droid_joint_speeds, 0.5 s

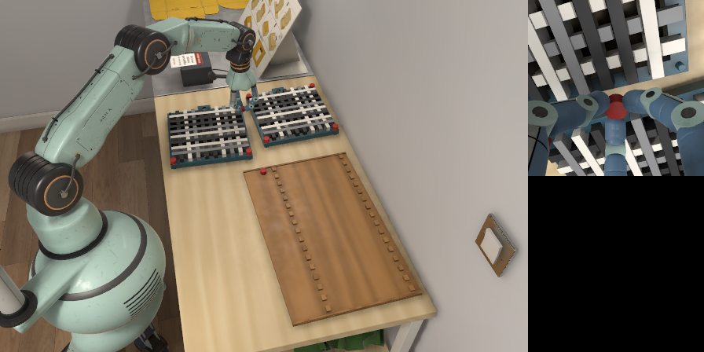R joints 96 59 57 7 64 -7, -88 -665 75, 0 0 -100, -5 -100 0, 13, tips 0 -15 146, 13 7 146, -12 6 146. Torso joints 291. Base. Camera -824 378 1073, 37 -59 -72, -85 -53 0

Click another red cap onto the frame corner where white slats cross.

[0.00, 0.00, 0.00, 0.00, 0.00, 0.00, 1.00, 0.000, 0.000, 0.000, 0.000, 0.000, 0.000, 0.000, 0.000, 0.000, 0.000, 0.094, -0.094, 0.000]
